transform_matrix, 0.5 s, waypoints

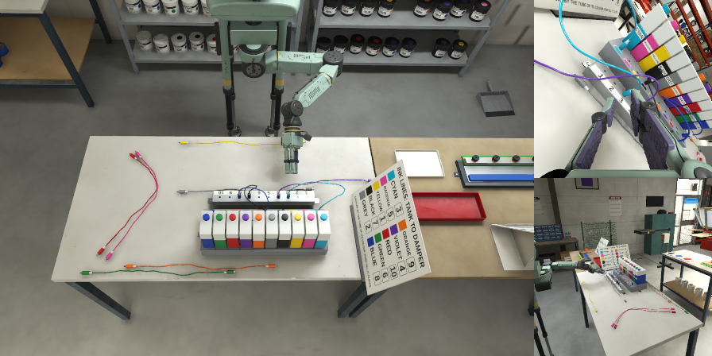R 775 151 102, 87 0 -49, 39 -62 69, 24. Base. Camera 1596 -20 1434, -51 4 -86, 3 100 3
matrix: 0.306 0.386 0.870 0.775 0.786 -0.618 -0.003 0.151 0.537 0.685 -0.492 0.102; gripper: 0.024
base: 0.000 0.000 0.000

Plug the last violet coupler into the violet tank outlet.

matrix: -0.289 0.780 0.555 0.765 0.938 0.346 0.001 0.242 -0.191 0.521 -0.832 0.115
